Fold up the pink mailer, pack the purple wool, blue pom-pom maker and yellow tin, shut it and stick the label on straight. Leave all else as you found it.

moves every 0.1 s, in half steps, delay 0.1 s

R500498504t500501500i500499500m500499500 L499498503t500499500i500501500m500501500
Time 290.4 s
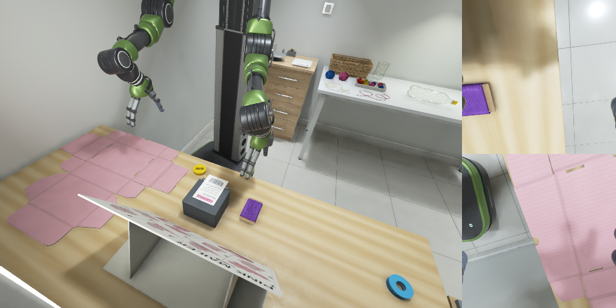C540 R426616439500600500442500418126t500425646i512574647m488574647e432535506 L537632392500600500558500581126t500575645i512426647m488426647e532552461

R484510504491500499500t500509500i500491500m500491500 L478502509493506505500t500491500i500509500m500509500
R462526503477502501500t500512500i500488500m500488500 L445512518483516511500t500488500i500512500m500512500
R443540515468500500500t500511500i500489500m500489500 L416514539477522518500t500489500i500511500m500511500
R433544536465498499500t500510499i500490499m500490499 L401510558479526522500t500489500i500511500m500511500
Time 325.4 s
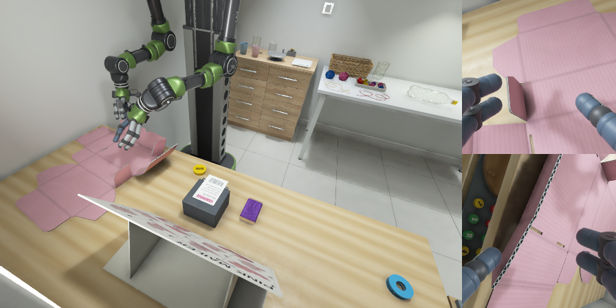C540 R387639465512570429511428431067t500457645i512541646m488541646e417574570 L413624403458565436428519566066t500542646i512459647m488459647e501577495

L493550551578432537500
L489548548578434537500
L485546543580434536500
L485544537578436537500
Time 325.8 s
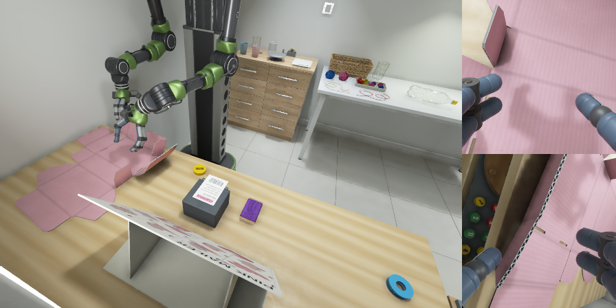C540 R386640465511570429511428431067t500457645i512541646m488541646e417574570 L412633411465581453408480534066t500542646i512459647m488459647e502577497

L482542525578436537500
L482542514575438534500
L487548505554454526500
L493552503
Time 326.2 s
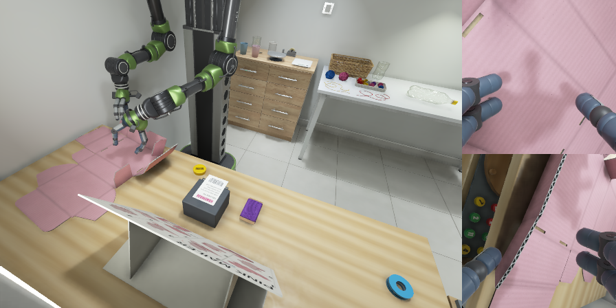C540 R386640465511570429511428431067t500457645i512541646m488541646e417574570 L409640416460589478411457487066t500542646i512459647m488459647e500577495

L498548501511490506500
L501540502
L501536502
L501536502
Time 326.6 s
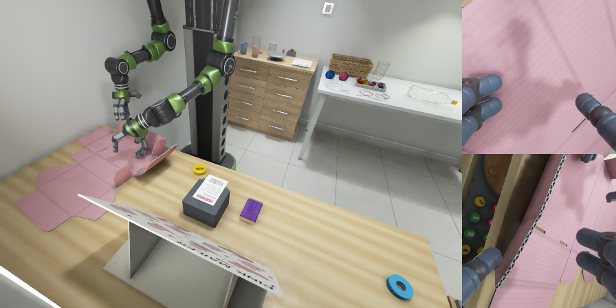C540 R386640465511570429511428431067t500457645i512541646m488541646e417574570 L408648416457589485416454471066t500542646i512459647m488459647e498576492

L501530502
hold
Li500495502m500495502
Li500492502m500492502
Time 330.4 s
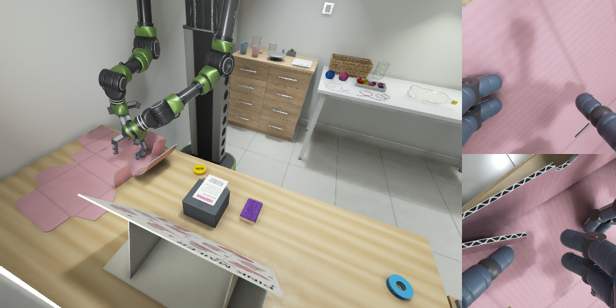C540 R402644442525592469559461429041t500469646i512527647m488527647e406576531 L407649416458590485415456470065t500542646i512459647m488459647e497576491

R493484494497506497500t500506499i500496499m500496499
R477462486491516493500t500499500i500503500m500503500
R468446481487522490500t500494502i500507501m500507501
R463442478485524489500t500493501i500507501m500507501 Li500479499m500481500
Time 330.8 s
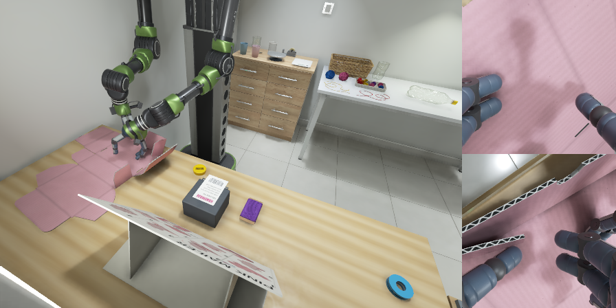C540 R403643442525592469558460429030t500476644i512523646m488523646e406576532 L407649416458590485415456470066t500542646i512459647m488459646e497576491

R460440477482526488500t500490501i500508501m500508501
R454440478479530487500t500492500i500505500m500505500
R452440479477530486500t500496500
R444444475475532486500t500497500i500504500m500504500 Li500479500
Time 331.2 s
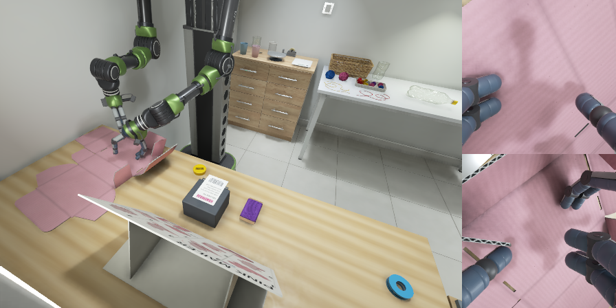C540 R397633439525587457545450426049t500465646i512532647m488532647e405576534 L407649416458590485415456470066t500542646i512459646m488459646e497576491

R423464465475536493500t500494500i500509500m500509500
R395488454478542498500
R375522448480540499500 Lm500481501
R368548446480536498500t500498500
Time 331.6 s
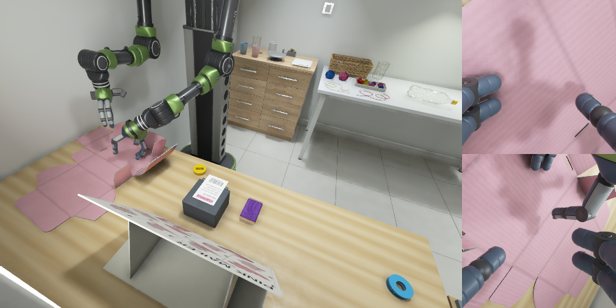C540 R386626434520579442528438427062t500460646i512539647m488539647e403577536 L407649416458590485415456470066t500542646i512459646m488459646e497576491

R368570448483530496500
R370582452485528495500
R371586454487526495500
R379582459489524494500
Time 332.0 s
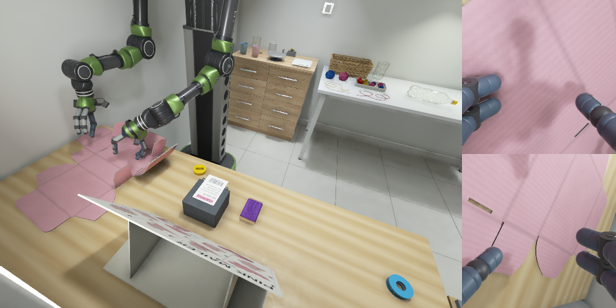C540 R365635426510572431514431429066t500458646i512541647m488541647e398575529 L407649416458590485415456470066t500542646i512459646m488458646e497576491

R414560470 Lm500482501
hold
R484514493500504500500
hold
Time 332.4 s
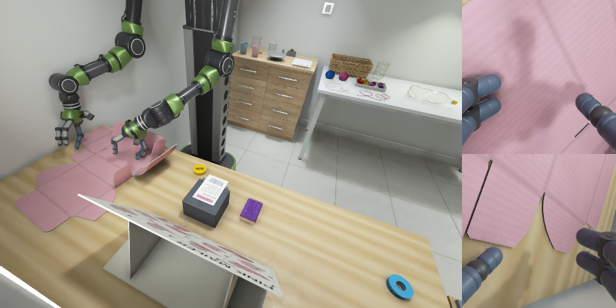C540 R349645420505568427504427432066t500458646i512541647m488541647e390571520 L407649416459590485415456470066t500542646i512459646m488458646e497576491

hold
hold
hold
hold
R503502497
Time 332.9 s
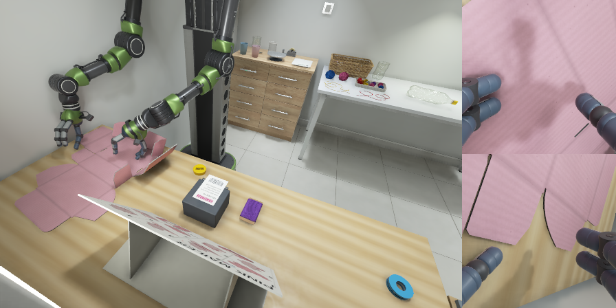C540 R348645421504568427504427432066t500458646i512541647m488541647e390571520 L407649416458590485415456470066t500542646i512459646m488458646e497576491

hold
hold
Lm500483501
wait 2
R503512497500496500500
R507522495500492500500 Li500480501
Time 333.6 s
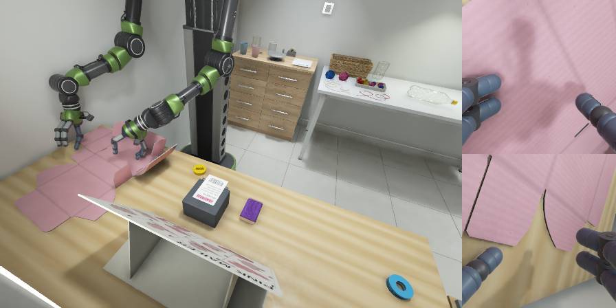C540 R349645420504568427504427432066t500458646i512541647m488541647e390571520 L407649416458590485415456470066t500542646i512459646m488458646e497576491

R510522492500488500500
R513514490500488500500
R517508489 Lm500483501
R519508488t500497500
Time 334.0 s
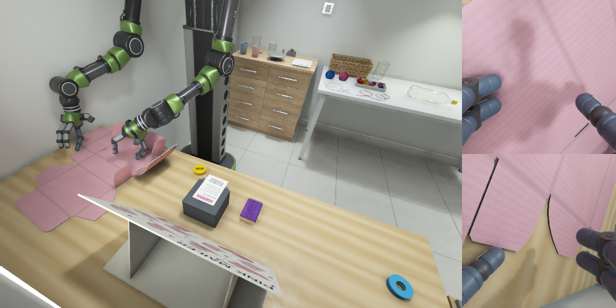C540 R350647420508568427508427433063t500460645i512541647m488541647e389571518 L407649416458590485415456470066t500542646i512459647m488459647e497576491

R519508488t500497500 Li500480500
R518506491t500497500
R517502493 Lm500484501
R517494493t500498501 L507532506500502504500
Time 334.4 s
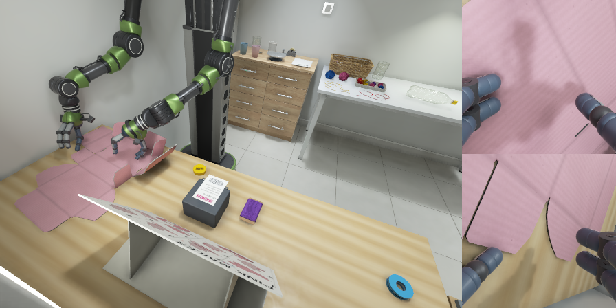C540 R350647419508568428510427432066t500458645i512541647m488541647e389571518 L407649416459590485415456470067t500542646i512458647m488458647e497576491

R519484494
R519476492t500501501
R521466489 Li500481500
R524460486t500506500 Lm500485501
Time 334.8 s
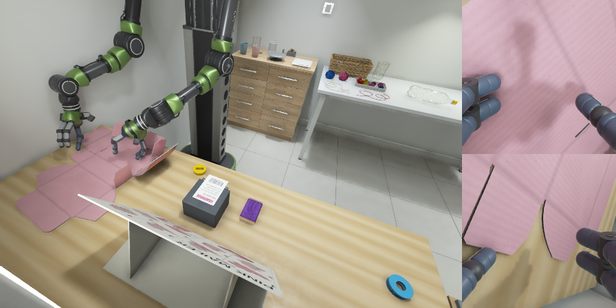C540 R351645419508568428511427432072t500452646i512541647m488541647e390571519 L407649416459590485415457470067t500542646i512458647m488458647e497576491

R531458481500500496500t500508500
R537460479502500495500t500509500
R544466471512502497500t500509500 Li500482499
R547474466521502498500t500508500
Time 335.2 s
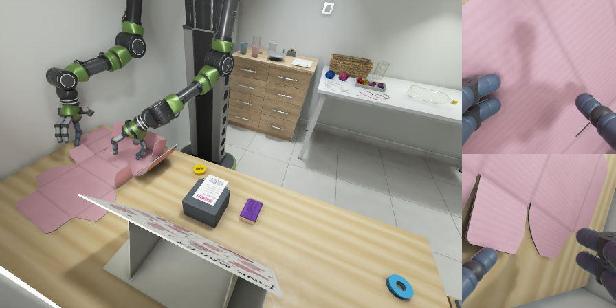C540 R354637417508569428511428432069t500455645i512541647m488541647e391572519 L408649415460590485415457470067t500542646i512458647m488458647e497576491

R544484460523502499500
R535494464519502499500 Lm500485501
R512500482505504496500t500500501 Li500482500m500485501
R484504502490508496500t500497502
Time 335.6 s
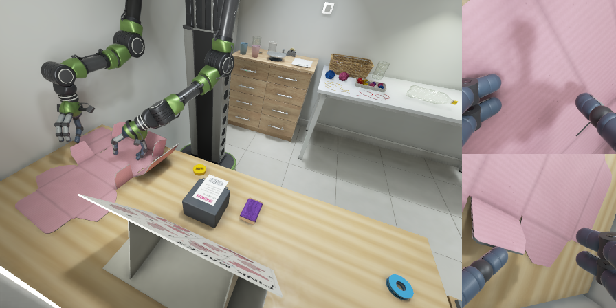C540 R360632413507577437511437423060t500464645i512541647m488541647e392569513 L408649415459590485415456470066t500542646i512459646m488459647e496575490

R460504519476512495500t500495501
R449500529472514496500t500496500
R450516531480514498500
R452536526487516499500
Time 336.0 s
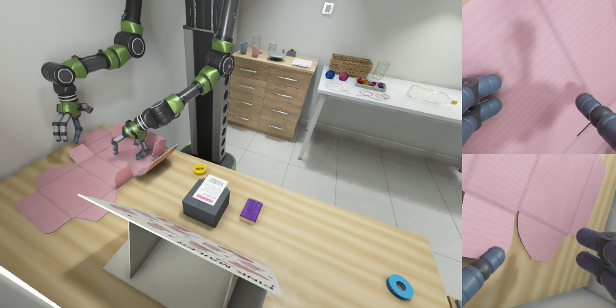C540 R356633415506572431506431428064t500460646i512541647m488541647e392571517 L408649415459590485415457470066t500542646i512459646m488459646e497576491

R454552521496518500500t500499500
R459562521498518501500 Lm500484501
R469566515500514500500
R482566509
